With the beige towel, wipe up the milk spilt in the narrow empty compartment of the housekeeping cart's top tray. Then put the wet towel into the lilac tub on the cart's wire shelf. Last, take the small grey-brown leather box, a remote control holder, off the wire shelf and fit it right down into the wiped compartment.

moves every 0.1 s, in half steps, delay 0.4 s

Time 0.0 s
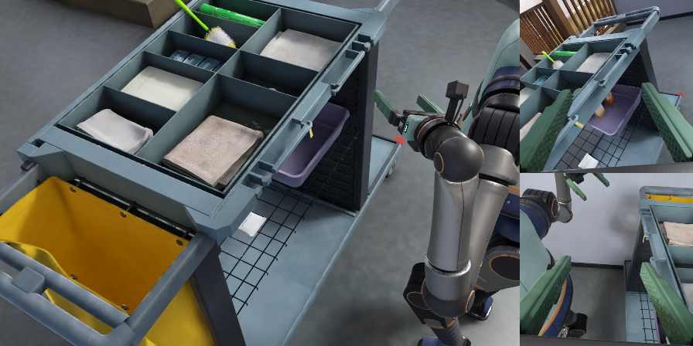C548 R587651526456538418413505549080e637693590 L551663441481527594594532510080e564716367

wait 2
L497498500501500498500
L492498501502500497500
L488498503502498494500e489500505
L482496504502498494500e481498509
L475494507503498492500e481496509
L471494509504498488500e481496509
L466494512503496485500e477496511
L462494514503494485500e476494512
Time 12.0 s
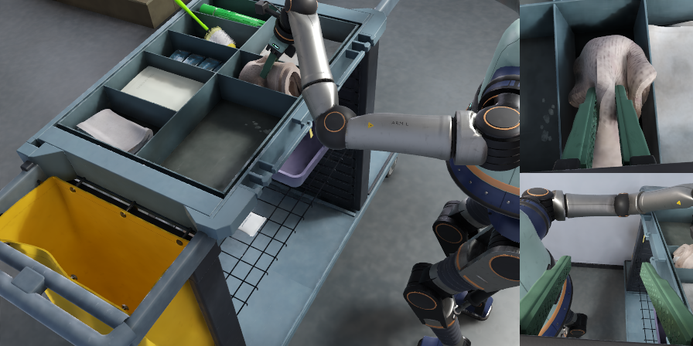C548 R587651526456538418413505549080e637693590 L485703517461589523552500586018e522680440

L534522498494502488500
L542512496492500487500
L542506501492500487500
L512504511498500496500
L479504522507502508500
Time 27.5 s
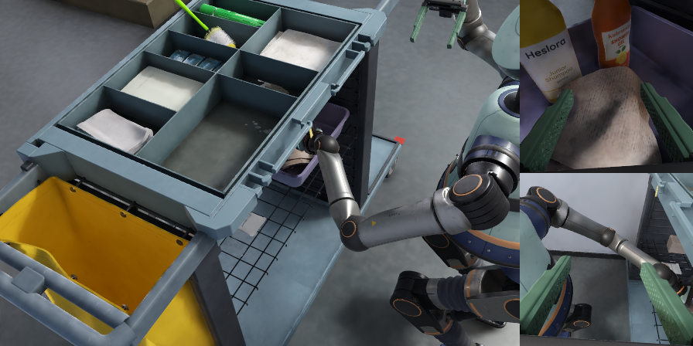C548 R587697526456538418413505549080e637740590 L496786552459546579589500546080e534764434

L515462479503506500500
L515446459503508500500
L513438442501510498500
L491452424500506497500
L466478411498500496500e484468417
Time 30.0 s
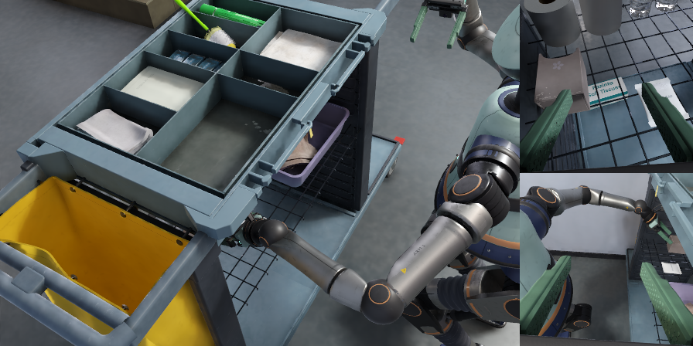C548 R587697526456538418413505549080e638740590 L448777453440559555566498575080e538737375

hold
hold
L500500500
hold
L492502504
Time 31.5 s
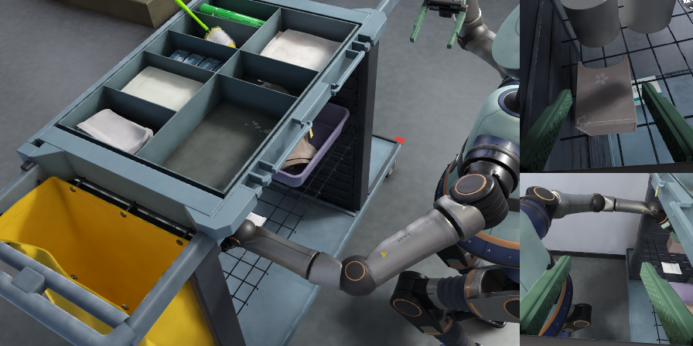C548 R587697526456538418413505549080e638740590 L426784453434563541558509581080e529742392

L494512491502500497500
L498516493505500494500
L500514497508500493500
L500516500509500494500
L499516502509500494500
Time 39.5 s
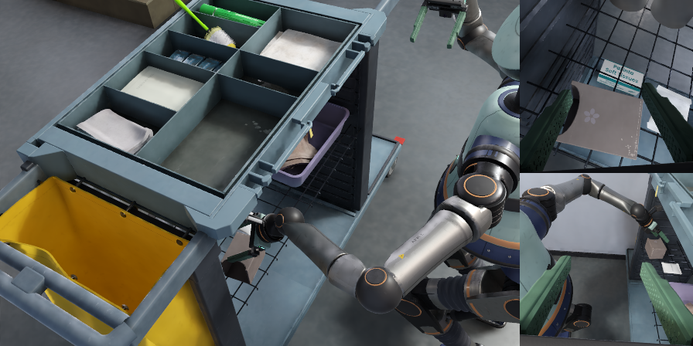C548 R587697526456538418413505549080e637740590 L454783446433569529516475596080e536726375

L509500487505534506500
L525502479502534514500
L540502470497530520500
L553504462494526525500
L561506458491520528500
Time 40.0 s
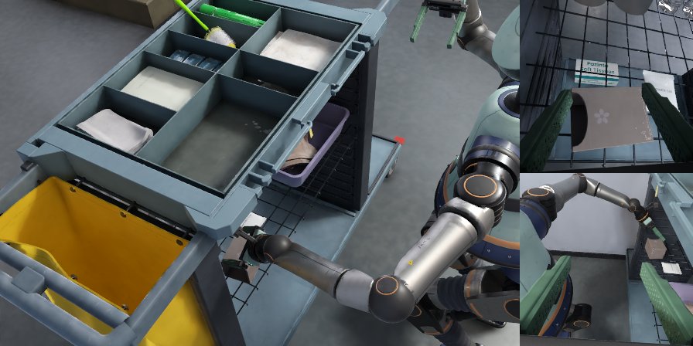C548 R587697526456538418413505549080e637740590 L454783444445564554546469583080e541725370

L564508457490516530500
L561508461491514528500
L547506470493510522500
L531502481497506515500
L516502492498504506500
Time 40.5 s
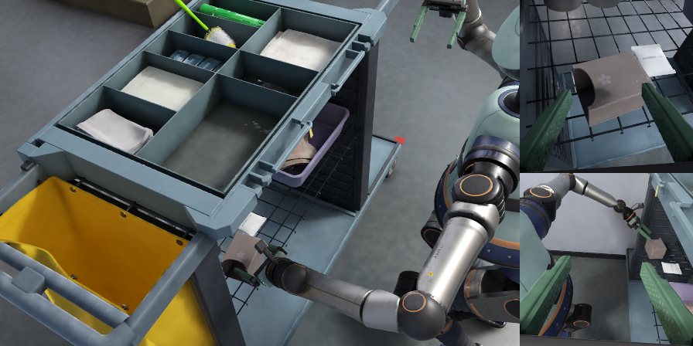C548 R587697526456538418413505549080e637740590 L467784434446555563569486571080e552724360

hold
hold
hold
L488516509497506498500
L478534516494510495500
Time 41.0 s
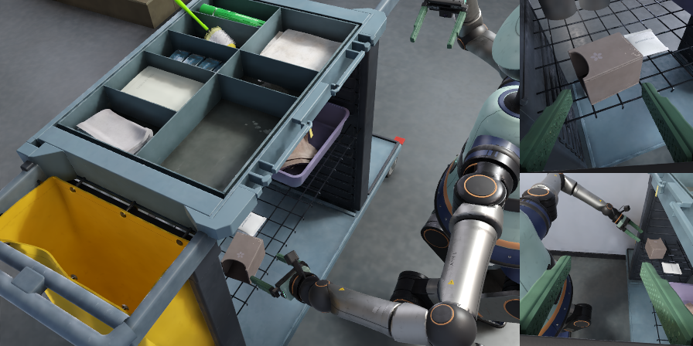C548 R587697526456538418413505549080e637740590 L476785428442550564574499567080e564723354

L472544524494512495500
L473546527494510495500
L471540529495506496500
L474534528
L477530528
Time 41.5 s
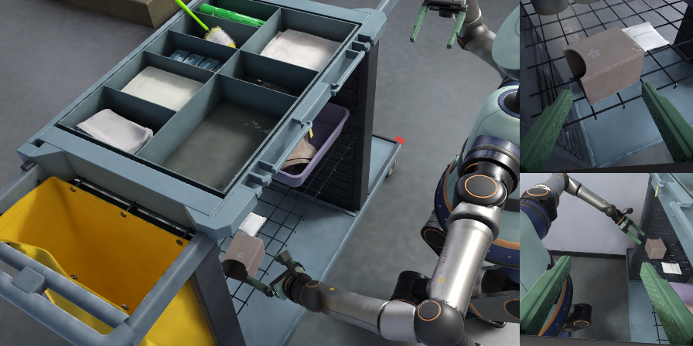C548 R587697526456538418413505549080e637740590 L473789430445552565577499564080e559724356

L479528529499500502500
L480524527
L483520523
L491512513
L496504505
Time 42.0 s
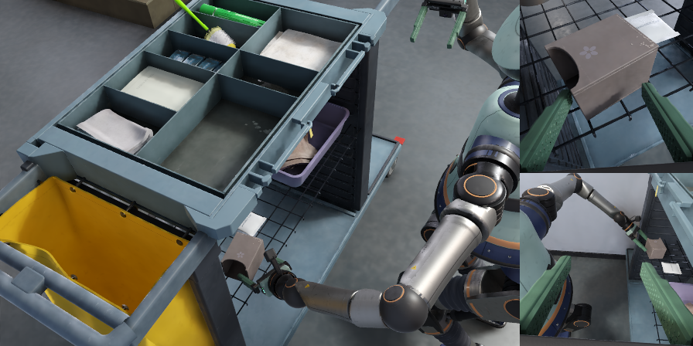C548 R587697526456538418413505549080e637740590 L466800438450556566580499560080e546726365

hold
hold
L500500500500500500460
L500500503500500500460
L500500503500500500460
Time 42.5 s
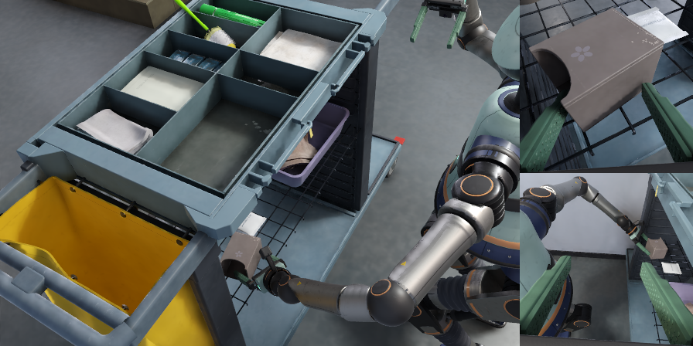C548 R587697526456538418413505549080e637740590 L463803442450556566580500560080e541729370

L500500503500500500460
L500500503500500500460
L500500503500500500490
L500500503500500500461
hold
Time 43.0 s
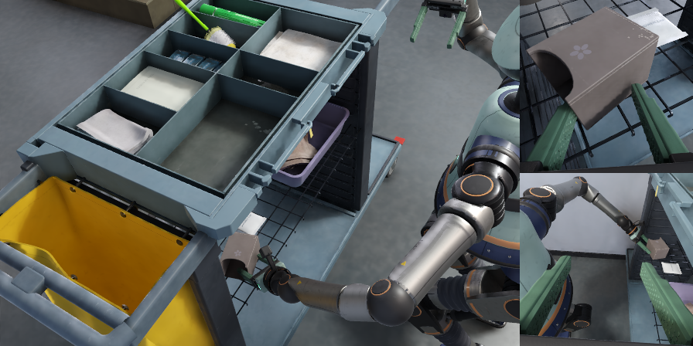C548 R587697526456538418413505549080e637740590 L463803443450556566580500560053e541729370

L503500502
hold
L500500503
hold
hold
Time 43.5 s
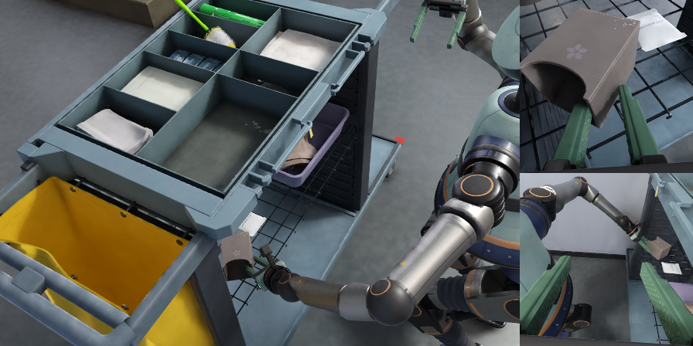C548 R587697526456538418413505549080e637740591 L463803443450556566580500560029e541729370

hold
L508478493
L516452485499502502500
L532430486501514508500
L548424493501528513500
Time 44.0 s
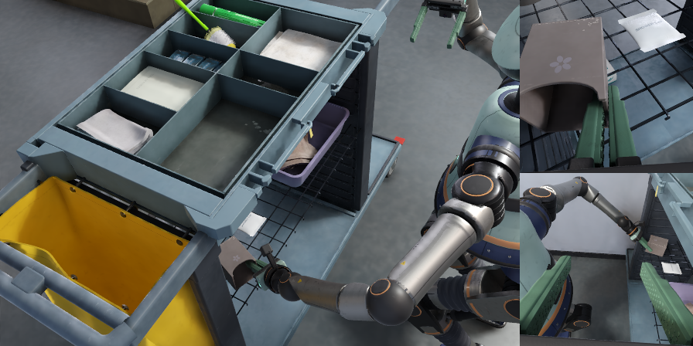C548 R587697526456538418413505549080e637740591 L463803444450556566580500560004e541729370

L562418496500538517500
L570414499499544522500
L574412500499548524500
L574410500499550524500
L574412500501548523500
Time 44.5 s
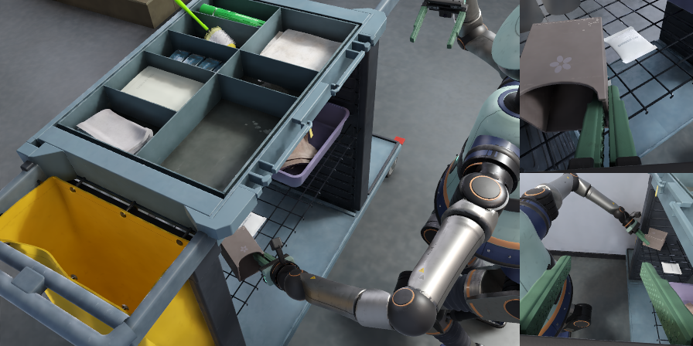C548 R587697526456538418413505549080e637740590 L472788441456553573587506548004e549724363

L574412500501548523500
L574412500499550524500
L576410498499550524500
L574412497501550523500
L576412498501550523500
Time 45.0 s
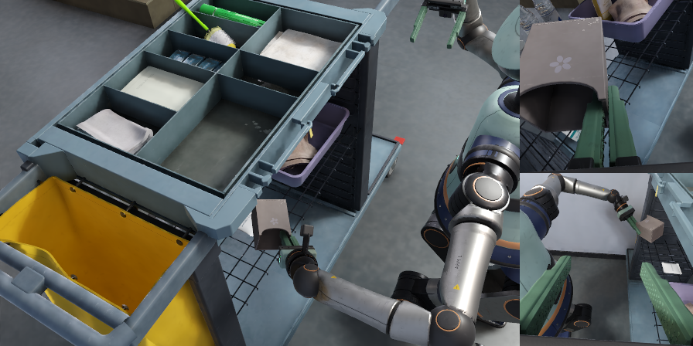C548 R587697526457538418413506549080e637740590 L492765441480547586596527507004e564726354

L576410498501550526500e489502505
L572408500500548527500e478502509
L560406507499544532500
L548402516498542536500
L533400526496536539500
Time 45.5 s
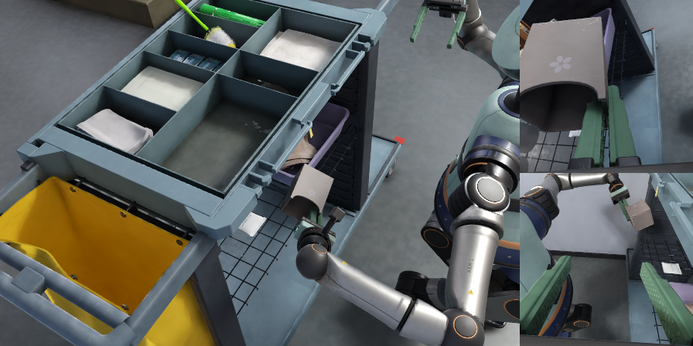C548 R587697526457538418413505549080e637740590 L512742440510548587581547465004e568727352

L516402536496530542500
L501404546497522548500
L490406550499516549500
L484406553499514549500
L479410556498514550500e454432556
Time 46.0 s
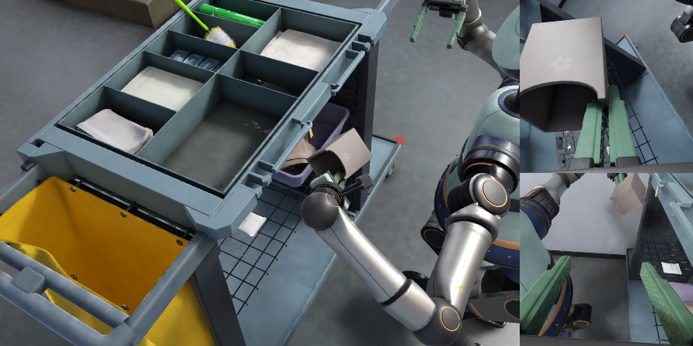C548 R587697526456538418413505549080e637740590 L525717443523557578544566439004e558724357

L472416561493514550500e461424563
L467426565489512549500e469420569
L460440572483512550500e478416578
L453452577478510546500
L448468581474508543500
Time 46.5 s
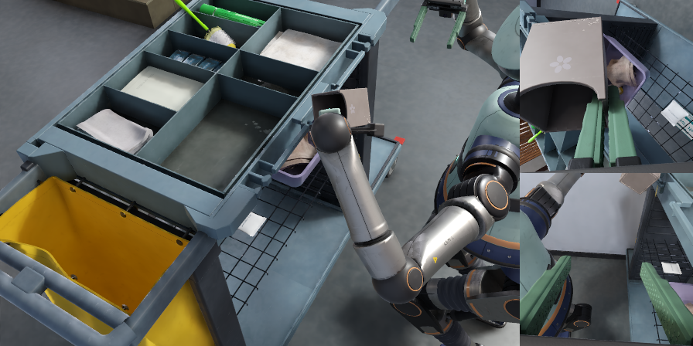C548 R587697526456538418413505549080e637740591 L522692457506567574500574432004e542707370

L440482585468508541500
L438490584464506538500
L437492583464506538500
L438492581466506537500
L442492576468504534500
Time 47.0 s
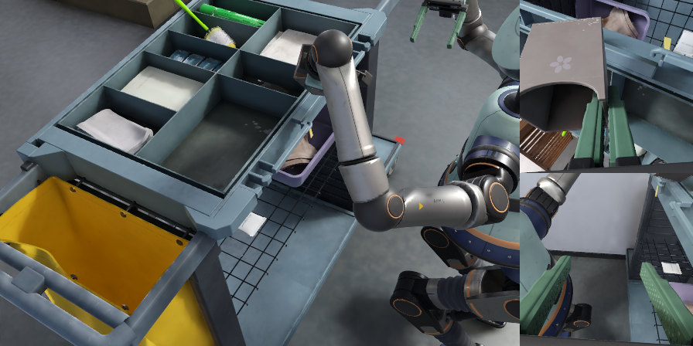C548 R587697526456538418413505549080e637740591 L509679478482579559464550421004e536685394

L453494560475502527500
L465496541483502520500
L479498519492502511500
L492500507
hold
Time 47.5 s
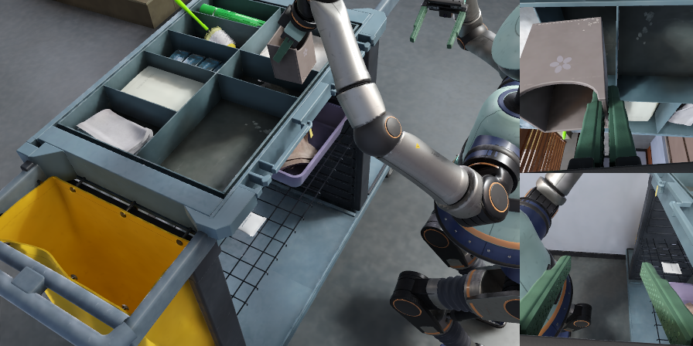C548 R587698526456538418413505549080e637740591 L495676498460584535450512414004e539672427

hold
L503518500
L504534501e485508469
L503546500
L503554500
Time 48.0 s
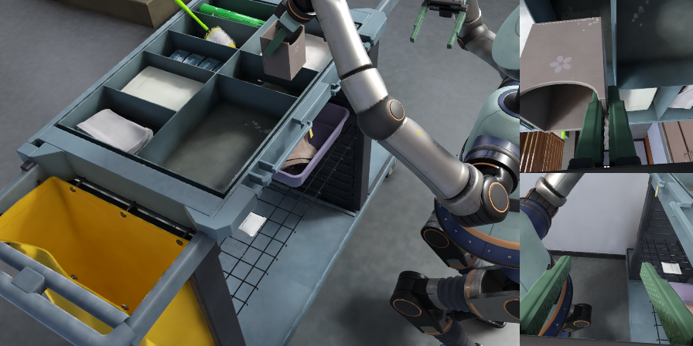C548 R587697526456538418413505549080e637740591 L490676504452583529449500414004e542671436

L502560501
L500558500
L500554500
L500550500
L502540501
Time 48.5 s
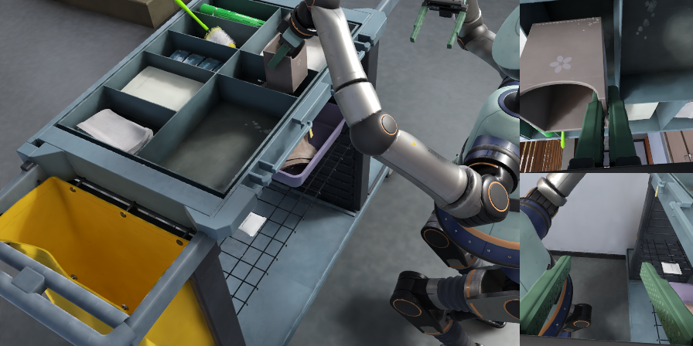C548 R587697526456538418413505549080e637740590 L491687504452583529449500414004e538674429

L502530501
L500524500
L500522500
L501514498
hold
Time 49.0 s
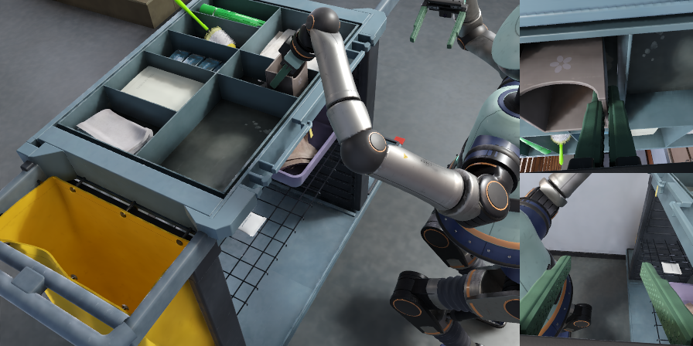C548 R587697526456538418413505549080e637740590 L491701504452583529449501414004e533679423

L500504500
hold
L500504500498500499510
L499504502
L500500503
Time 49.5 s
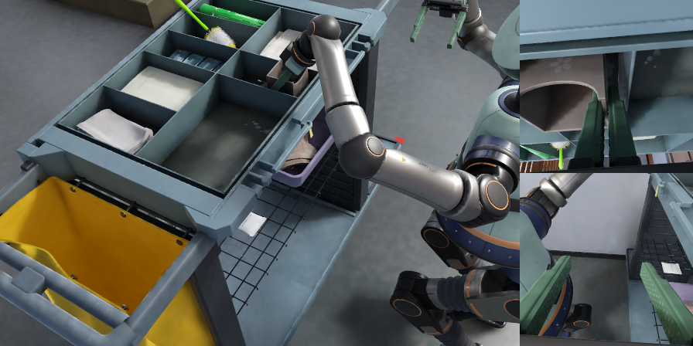C548 R587697526456538418413505549080e637740590 L491704504452583529449501414004e532681421

L502496504
L503492502
L507478498
L510460493
L514448491
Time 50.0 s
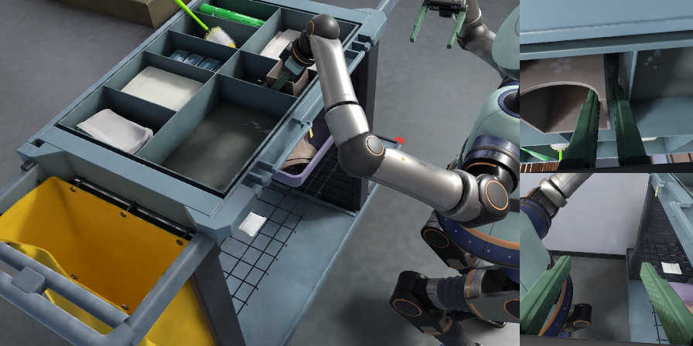C548 R587697526456538418413505549080e637740590 L491704505452583529449500414014e532681422

L516444492
L515450493
L510462493
L505480496
L501492498
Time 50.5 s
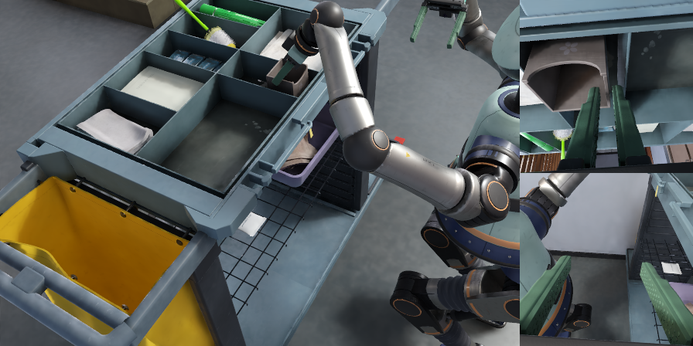C548 R587697526456538418413505549080e637740590 L493695503452583529449501414014e534678423

hold
hold
L514490491502500504540
L530476482504500508540
L547460473507500510540e516480457
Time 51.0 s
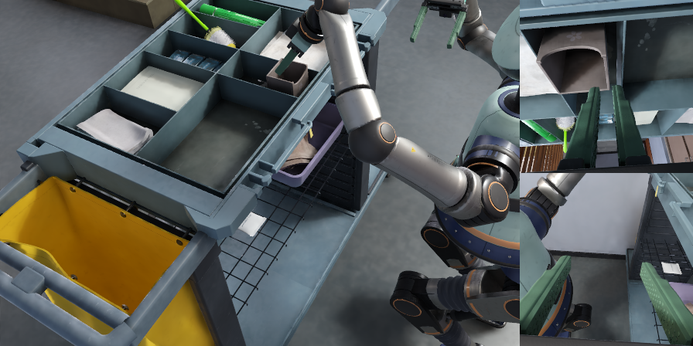C548 R587697526456538418413505549080e637740590 L495688502452583529449500414014e537675425

L556454467509500512540e523478452
L559452464508500513540
L555456466506500512534
L543464475504500508500
L530476482504500505500
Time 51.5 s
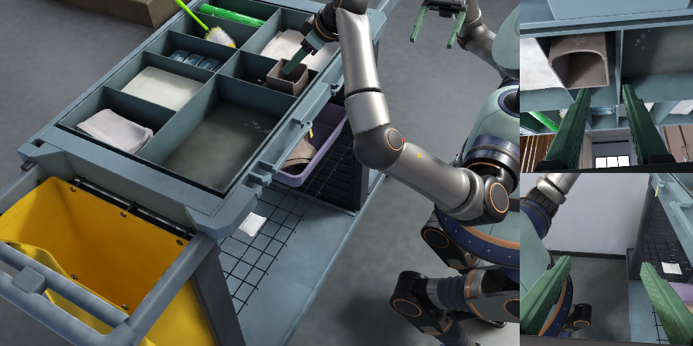C548 R587697526457538418413506549080e637740590 L503682498447579532449501414041e539672419

L516488492
hold
hold
hold
hold
